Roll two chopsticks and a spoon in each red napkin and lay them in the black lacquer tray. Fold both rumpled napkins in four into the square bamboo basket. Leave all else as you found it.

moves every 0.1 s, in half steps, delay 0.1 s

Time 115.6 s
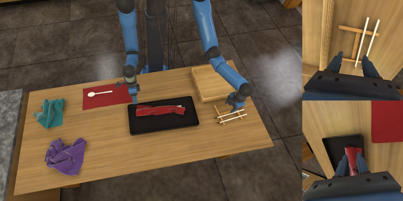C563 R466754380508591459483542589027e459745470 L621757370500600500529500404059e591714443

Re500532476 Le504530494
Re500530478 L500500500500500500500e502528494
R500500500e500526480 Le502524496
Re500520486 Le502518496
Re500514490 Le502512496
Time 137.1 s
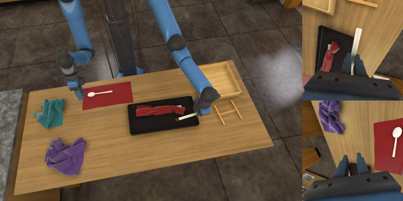C563 R394714368508591459483542589027e388714452 L561733350500600500530500405013e527667422

hold
B500499499
hold
B500497500
B500496500
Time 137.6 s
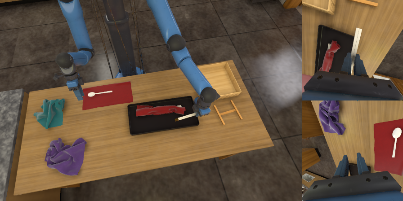C563 R393714367508591459484542589027e386714452 L560733350500600500530500405013e526667422

B500495500
B500494500
B500493500
B500492500
B500491500
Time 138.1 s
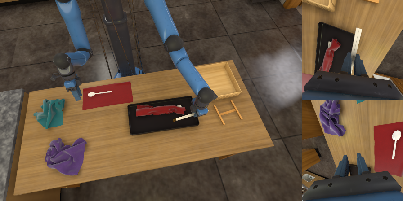C563 R390714367508591459484542589027e384714451 L557733349500600500530500405013e524667421

B500490500
B499490500
B499490500
B500490500
B500490500
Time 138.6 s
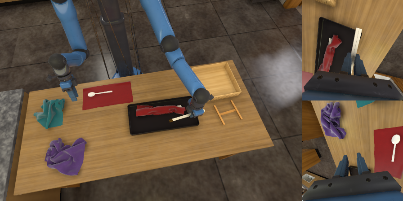C563 R384714366508591459484542589027e378714450 L551733348500600500530500405013e517667420

B500490500
B500490500
B500490500
B500491500
B500492500
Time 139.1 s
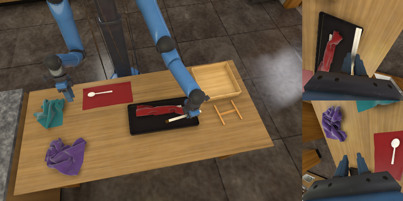C563 R379714365508591459484542589027e372714449 L546733347500600500530500405013e512667419

B500493500
B500494500
B500495500
B500496500
hold
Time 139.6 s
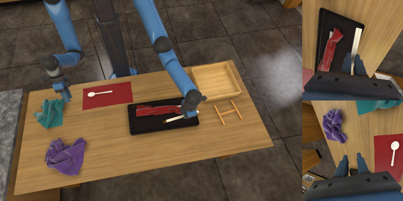C563 R376714364508591459484542589027e370714449 L543733347500600500530500405013e509667419

B500499500
hold
B499498500
B499497500
B500495500
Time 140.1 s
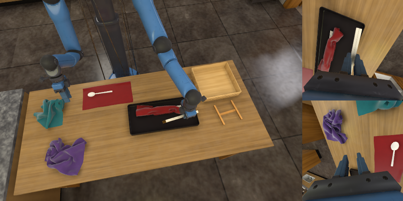C563 R375714365508591459483542589027e368714449 L542733347500600500530500405013e508667419

B500494500
B500492500
B500491500
B500491500
B500491500
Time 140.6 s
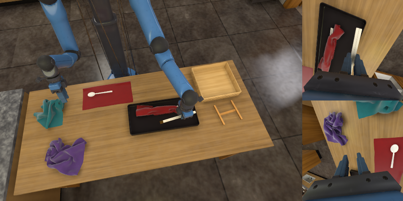C563 R371714364508591459484542589027e364714448 L538733346500600500530500405013e504667418

B500490500
B500490500
B500490500
B500490500
B500491500
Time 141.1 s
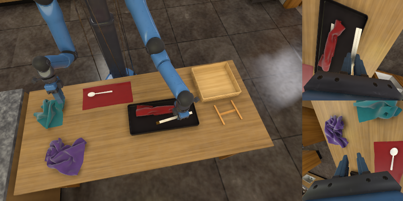C563 R366714363508591459484542589027e360714447 L533733345500600500530500405013e500667417

B500493500
B499494500
B499495500
B500497500
hold
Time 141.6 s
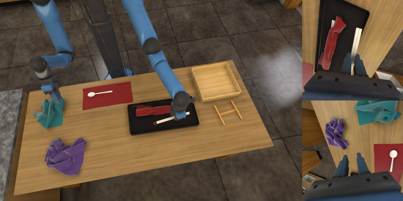C563 R362714362508591459484542589027e356714447 L529733345500600500530500405013e496667417

hold
hold
hold
hold
hold
